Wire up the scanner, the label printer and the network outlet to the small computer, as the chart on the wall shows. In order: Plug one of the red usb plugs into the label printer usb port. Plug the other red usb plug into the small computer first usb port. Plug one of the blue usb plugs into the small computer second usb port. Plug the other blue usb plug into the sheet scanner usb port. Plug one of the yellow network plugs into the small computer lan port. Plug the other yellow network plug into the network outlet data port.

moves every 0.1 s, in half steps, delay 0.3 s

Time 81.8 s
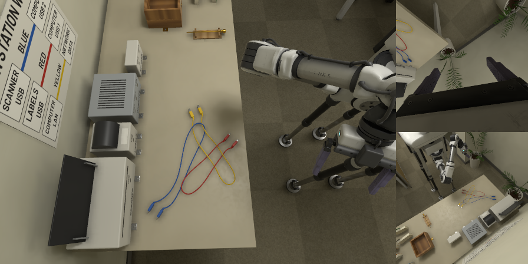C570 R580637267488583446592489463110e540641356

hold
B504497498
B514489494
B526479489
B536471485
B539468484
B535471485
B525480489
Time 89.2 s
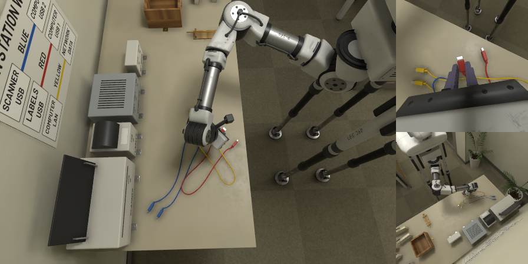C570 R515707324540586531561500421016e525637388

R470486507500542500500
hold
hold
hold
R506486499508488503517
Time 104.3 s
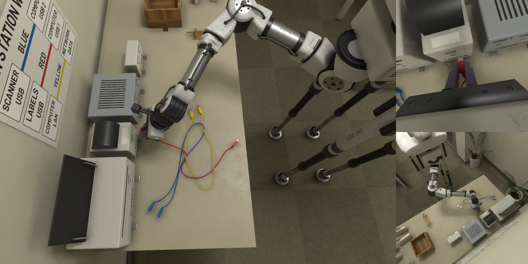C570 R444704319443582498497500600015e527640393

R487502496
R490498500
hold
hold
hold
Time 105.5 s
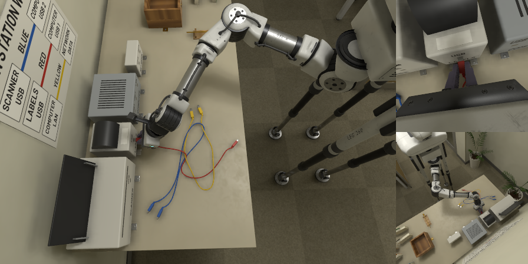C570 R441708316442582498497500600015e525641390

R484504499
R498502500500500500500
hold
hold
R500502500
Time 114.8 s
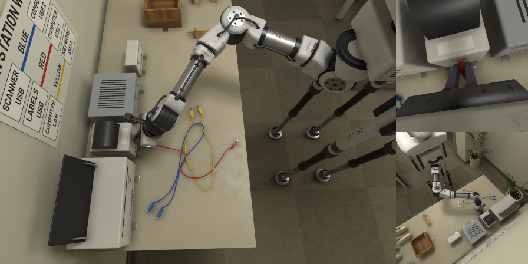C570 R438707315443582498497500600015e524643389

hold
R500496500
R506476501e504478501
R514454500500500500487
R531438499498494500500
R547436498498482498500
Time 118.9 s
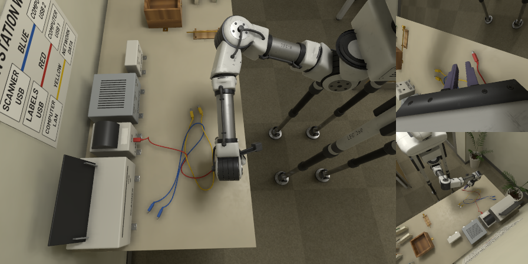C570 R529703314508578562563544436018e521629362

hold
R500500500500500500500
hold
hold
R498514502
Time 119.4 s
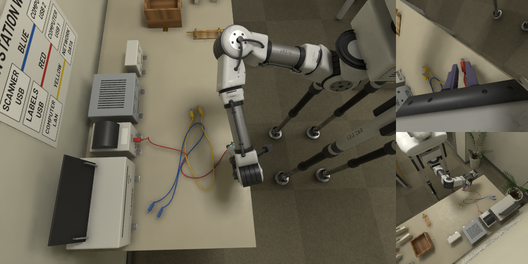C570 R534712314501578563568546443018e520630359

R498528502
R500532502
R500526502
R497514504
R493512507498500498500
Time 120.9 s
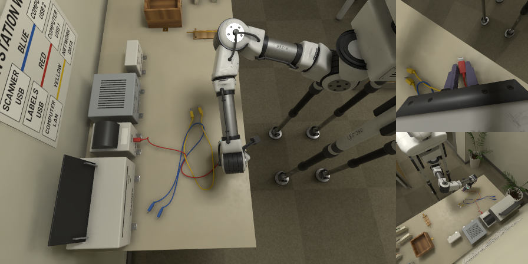C570 R531719316518585550575521437015e520639374

R499512504488500488500e504516523
R500510502495502495496
R500510502500500500509
hold
hold
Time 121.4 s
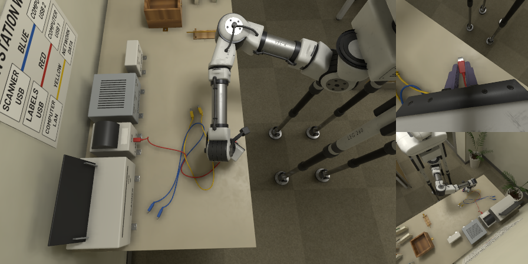C570 R530719317532587538577500436015e521643381

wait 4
R493484505500500500490
R485460508500504500500
R467438517500516500500e514464523
R449434524500530500500e519460530
R440444528500544500500
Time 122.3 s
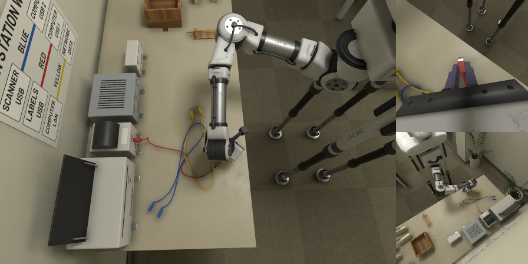C570 R530717317532587538577500436015e522643381

R442460529500552500500
R446472529500558500500e520492540
R450478530502558500500e520492538
R455482529502558500500e520492536
R457484527500558500500e520494536
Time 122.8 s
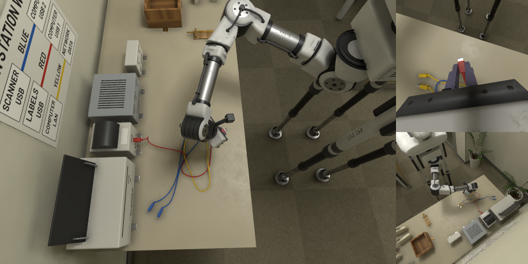C570 R516703324544587523547499412014e527636391

R459486527500560502500e524492539
R461488528500560502500e524496539
R463490526500558500500e524496537
R463490526500558500500e528492537
R467492525500558500500e530492538
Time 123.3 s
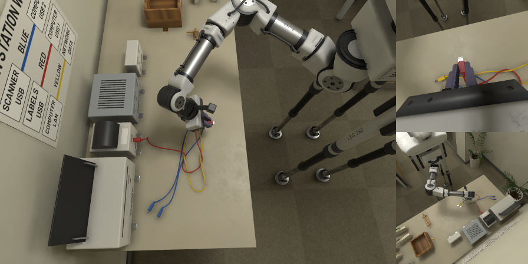C570 R505699331549587498496500400014e532634401

R469492525500560500500e532492538
R470492523500560500500e534492538
R472494524500560502500e533506542
R474494522500558502500e535520546
R474494522498558500500e536508541
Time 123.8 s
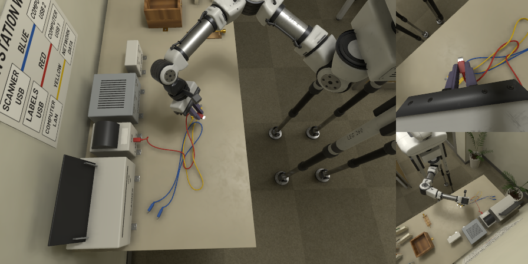C570 R496697337542587474447501415014e540632410

R474494520498558500500
R474496520500560500500
R477496518500560500500
R477496518500558500500e537500531
R477496516500558502500
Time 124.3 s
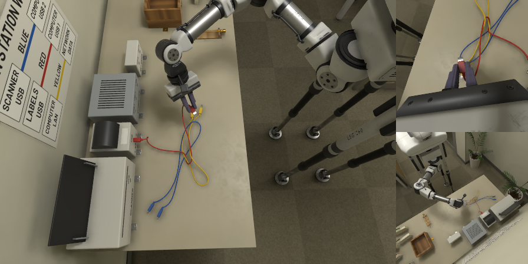C570 R489696342523587457412500453014e549633419

R477496514500558502500
R477496514500560500500e533488520
R476496512500560500500e528488515
R476498512500560500500e525484510
R476498510500558500500e521484508
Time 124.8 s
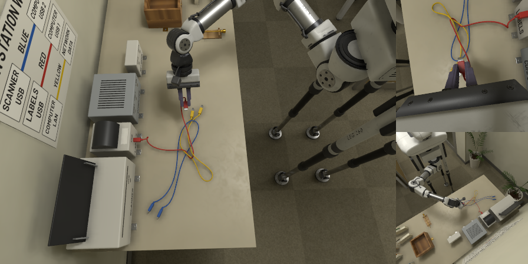C570 R483695346499587451400500503014e558630426

R474498510500558500500e515494507
R470498507500560502500e508498503
R470498507500560502500e502500500
R468498507500560500500e494500497
R466498506500560500500e483504491
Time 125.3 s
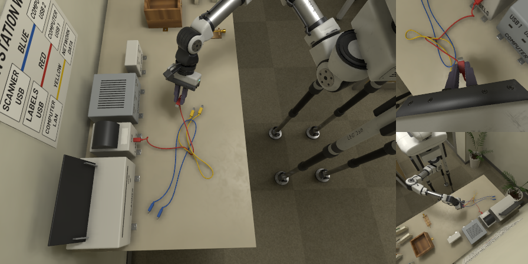C570 R477694348475587458415500552014e562628428

R462500506500560500500e477510490
R461500505500560500500e469508482
R456502507500560500500e462498473
R450504508500560502500e455506468
R442506508500558502500e450510463
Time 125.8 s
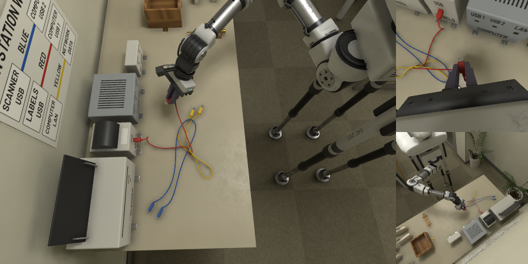C570 R468694350457587476452500588014e558630426

R431510513498546500500
R422512517500534500500
R430520518500518500500
R447520511
R470514507
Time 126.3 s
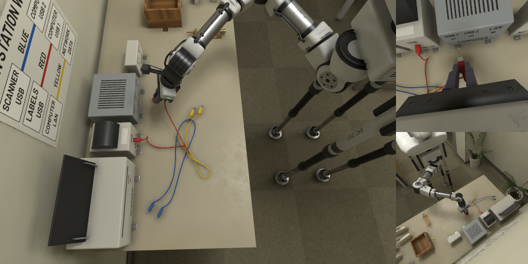C570 R452696352452587496493501600014e546632416

hold
hold
hold
R500502498
R498510487e493494491
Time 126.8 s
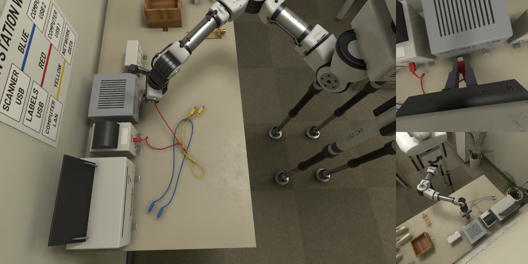C570 R445699354451587498496500600014e542636414

R496522477502502502500e486502485
R493530468e479512480
R492536464e479518480
R489528470500500502500
R488518478
R488510490
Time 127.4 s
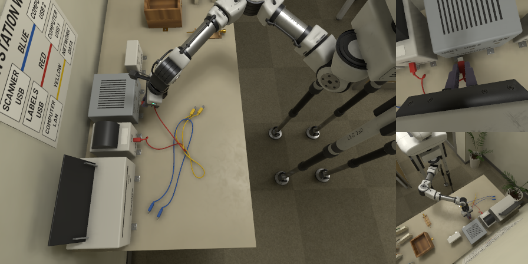C570 R444704349450587499497500600014e538638410

R489504496
R492500501
hold
hold
hold
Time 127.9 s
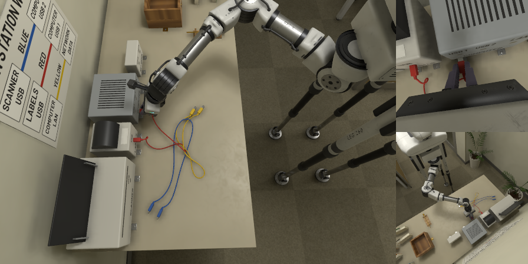C570 R441707345450586499497500600014e535640407

R496500499
R492498499
R486498498
R484500499
R480500501
R476500500
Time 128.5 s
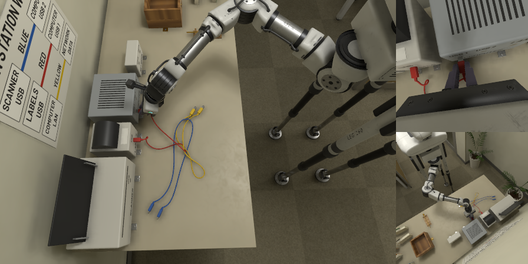C570 R440707345450586499497500600014e535640406

R478500498
hold
hold
R492500499
R496500499
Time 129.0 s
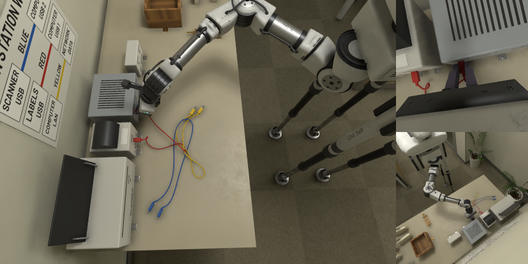C570 R437707345451587499497500600014e533641405

R500500500
hold
Re502492500
R500500498
hold
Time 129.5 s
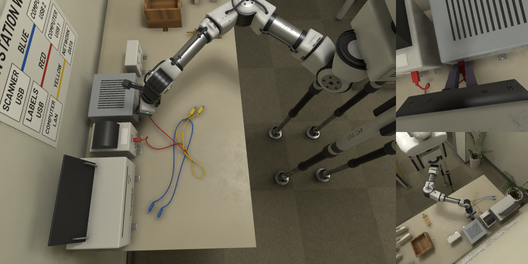C570 R437707345450587499497500600014e534641405

hold
R500500500500500500516
hold
hold
hold
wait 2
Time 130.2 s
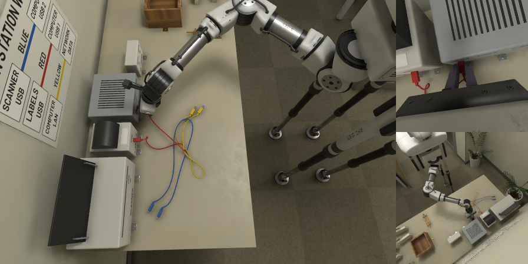C570 R437707345450586499497500600014e534640405

R504486501
R510464500
R518442491500498500487
R523432473500496500500e509460497
R526434444504488499500e497458479
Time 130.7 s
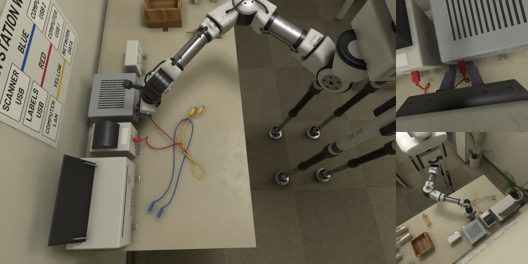C570 R438705345450586499497500600030e534639406

R526444407510476500500e485462459
R526462383516464501500e473472443
R522476372518458503500e469480434
R520488372519454505500e467488431
R518498373521450508500e467496430
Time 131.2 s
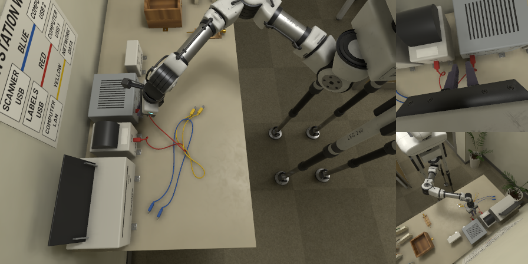C570 R444690332450586497485495599017e533630399

R517506375521448510500e469504432
R517512375520448512500e473506432
R517518375518448513500e475510433
R517524375516448515500e476514429
R517534377514450515500e477524431
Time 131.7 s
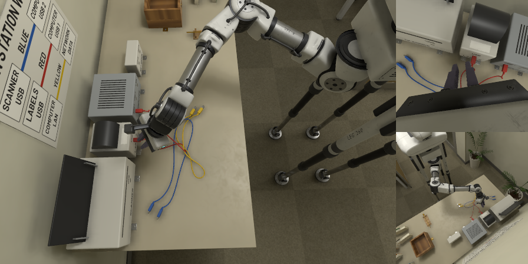C570 R449689300447584490447477582017e525629381

R517542377514452515500e478530425
R516554385510460514500e482536430
R514568397506468511500e483544430
R509572424503480509500e487546445
R504566454501490504500e491540460
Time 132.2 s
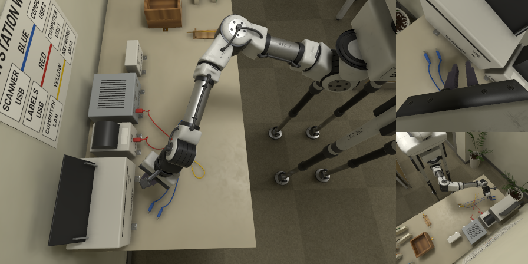C570 R454697268444580477422459548017e519635363

R501546480
R501524494
hold
hold
hold
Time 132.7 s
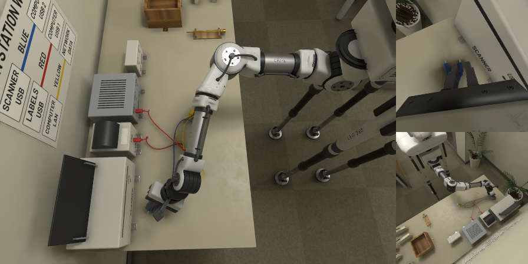C570 R456712254444578472419455537017e517643354

R500514500500502500500
R502528500500504500500
R502534500500504500500
R500526500
R493514503
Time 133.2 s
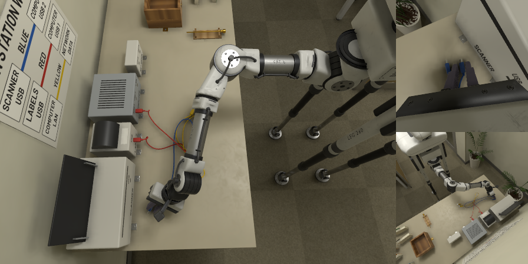C570 R456715254443578473420455538017e517645353

R491512505
R486512508497500491500
R487514506492500485500
R489516506490500478500e498516510
R493516505490500476500e499518508
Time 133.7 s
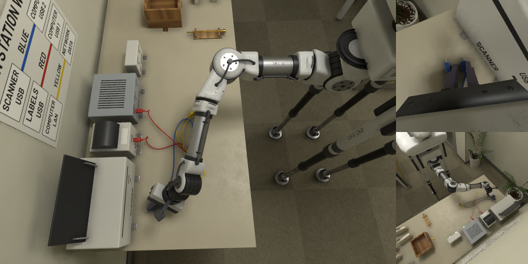C570 R455717255442577473420454539018e517647353

R493512505488500476497e497520506
R495512503486500473500
R496514501486500473500
R495514503488500474500
R495514503488500474500
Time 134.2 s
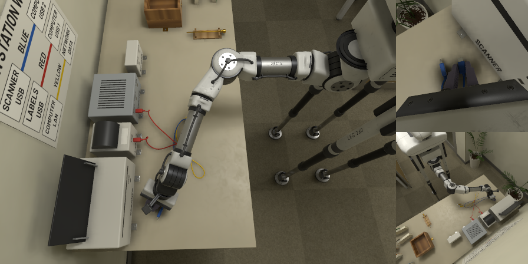C570 R453719256458584465413474542017e517650355

R498514502488500476500
R498512502492500485500
hold
R500510502502502498500
hold
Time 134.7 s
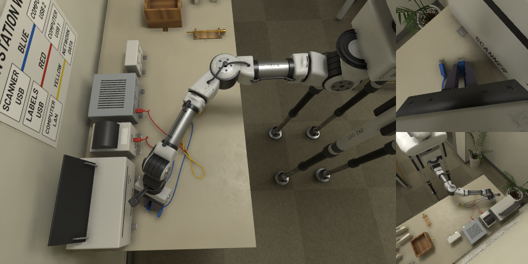C570 R452719256478586455410500543016e517659356

hold
hold
R499488506502500500492
R497462516502500500492e500474514
R498430536500504500492e503454539
R500418559500510500500e506446558
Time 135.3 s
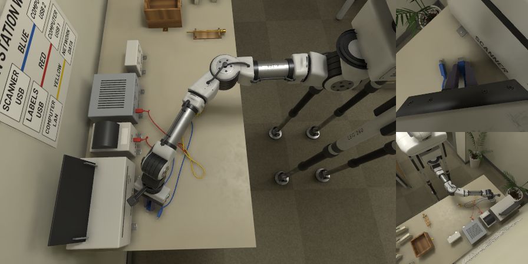C570 R452719256478587456410500544015e517659356

R503426580500520500500e510448573
R503438590500528498500e517450580
R504450598500534498500e523448581
R503458602500538500500e527448578
R503468602500542500500e532452574
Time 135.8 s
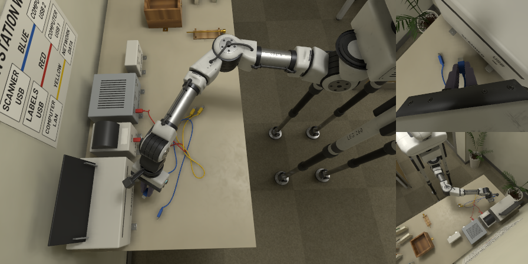C570 R452702272472587459417500555014e519646371

R501472604500546500500e533454567
R501478604500548498500e535456559
R501482604500548498500e536458553
R498486605502546500500e535464546
R496486605502546500500e535468545
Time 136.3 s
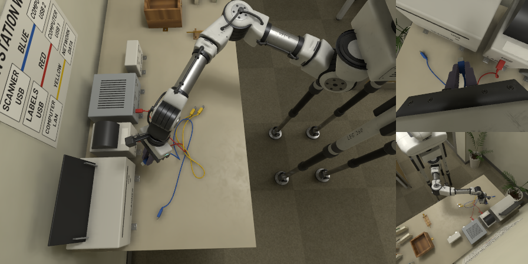C570 R452694295460587470439500579014e525636386

R494492608500546500500e530492548
R493494610500544498500e526510549
R491500612500538498500e526512547
R487504611502532500500e529502542
R482510606502522500500e530502540
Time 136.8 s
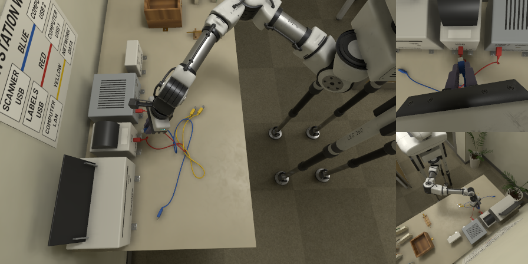C570 R451691325452587490480500598014e535630402

R479514598500512500500e526510537
R475520573500506500500e516518527
R478522547e506516513
R484514520
hold
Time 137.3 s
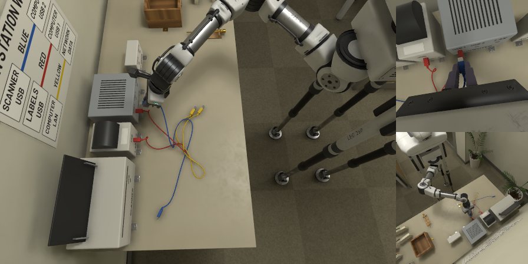C570 R446693350451587499497500600014e541632412

R500500500
hold
hold
R499510506
R498522514
R497534520
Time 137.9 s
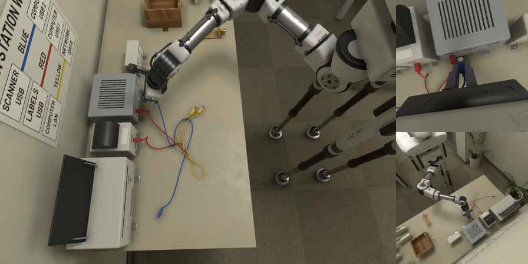C570 R444695352451587499497499600014e541633412

R494536521498500502500
R494536521
R492534521500500502500
R491528517
R490518512e498506500
